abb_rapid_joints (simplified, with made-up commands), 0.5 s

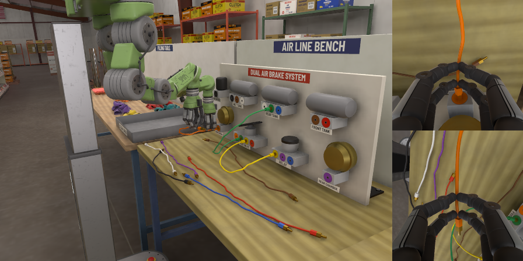R joints -38 -27 88 42 46 -129 67, 396 45 977, 1 0 -100, 95 30 1, 0, tips 18 -9 145, 18 6 144, -18 8 145, -18 -8 145. L joints 3 9 45 41 39 -116 -62, 574 224 893, 1 0 -100, 12 99 0, 0, tips 19 6 145, 18 -5 145, -18 -7 146, -18 9 146. Torso joints 807. Base. Camera -194 -1197 1360, 42 86 -28, 89 -45 -4
T_ROB_R: MoveAbsJ [-37.8,-26.7,88.3,41.7,46.2,-129.3,66.7], v10, fine, tool0;
T_ROB_R: g_MoveTo 0.0;
T_ROB_R: Set_thumb [18.5,-8.6,145.1];
T_ROB_R: Set_index [18.4,5.6,144.3];
T_ROB_R: Set_middle [-18.4,7.9,145.0];
T_ROB_R: Set_ring [-18.4,-8.3,145.0];
T_ROB_L: MoveAbsJ [3.0,8.7,45.1,41.1,38.5,-115.6,-61.6], v10, fine, tool0;
T_ROB_L: g_MoveTo 0.0;
T_ROB_L: Set_thumb [18.8,6.4,145.2];
T_ROB_L: Set_index [18.4,-5.0,144.9];
T_ROB_L: Set_middle [-18.4,-7.0,146.0];
T_ROB_L: Set_ring [-18.4,8.7,146.1];
Set_torso [806.5];
Set_base [0.0,0.0,0.0];

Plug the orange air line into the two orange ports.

T_ROB_R: MoveAbsJ [-37.9,-26.8,88.4,41.8,46.6,-129.8,67.1], v10, fine, tool0;
T_ROB_R: Set_thumb [18.6,11.1,134.1];
T_ROB_R: Set_index [18.4,-19.9,127.8];
T_ROB_R: Set_middle [-18.4,-20.5,127.6];
T_ROB_R: Set_ring [-18.4,20.0,127.6];
T_ROB_L: MoveAbsJ [3.0,8.4,45.3,41.2,38.6,-115.8,-61.5], v10, fine, tool0;
T_ROB_L: Set_thumb [18.8,-6.9,138.1];
T_ROB_L: Set_index [18.4,14.8,133.8];
T_ROB_L: Set_middle [-18.4,15.8,133.6];
T_ROB_L: Set_ring [-18.4,-15.2,133.8];
Set_base [-0.1,0.0,0.0];
